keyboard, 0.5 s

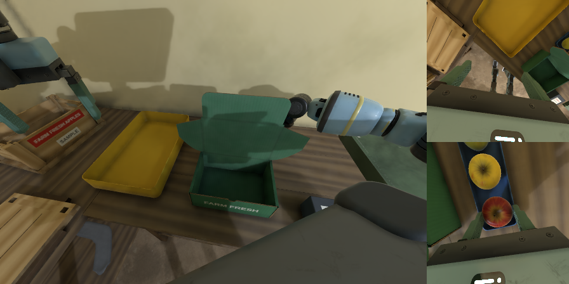R 209 448 428, -33 94 7, 21 0 98, 63. L -294 163 220, 0 100 0, 94 0 34, 110. Base. Head -20 46. Camera 504, 0 72 70, 100 0 0

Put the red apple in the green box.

R> a1 r44 x4
